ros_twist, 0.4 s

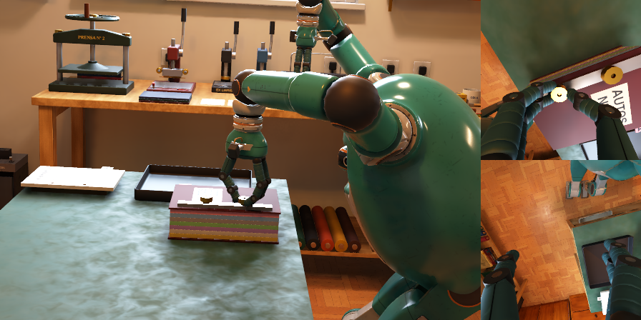R 308 -226 280, 0 0 -100, 0 100 0, 126, tips 0 -75 146, 12 74 147, -12 74 147. L 348 333 97, 1 0 -100, 98 -20 1, 14, tips 0 16 145, 12 -15 146, -12 -16 147. Base. Camera 69 1699 538, 20 -95 -25, -97 -22 5

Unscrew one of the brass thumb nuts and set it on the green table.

right_twist: {linear: {x: 0.000, y: 0.000, z: 0.000}, angular: {x: 0.00, y: 0.00, z: 0.00}}
right_gripper: {position: 0.126}
right_thumb: {thumb_x: 0.000, thumb_y: 0.000, thumb_z: 0.000}
right_index: {index_x: 0.000, index_y: 0.000, index_z: 0.000}
right_middle: {middle_x: 0.000, middle_y: 0.000, middle_z: 0.000}
left_twist: {linear: {x: -0.001, y: 0.004, z: 0.001}, angular: {x: -0.01, y: -0.01, z: 1.47}}
left_gripper: {position: 0.000}
left_thumb: {thumb_x: 0.000, thumb_y: 0.001, thumb_z: 0.003}
left_index: {index_x: 0.000, index_y: 0.000, index_z: 0.001}
left_middle: {middle_x: 0.000, middle_y: 0.000, middle_z: -0.001}
cmd_vel: {linear: {x: 0.000, y: 0.000}, angular: {z: 0.000}}
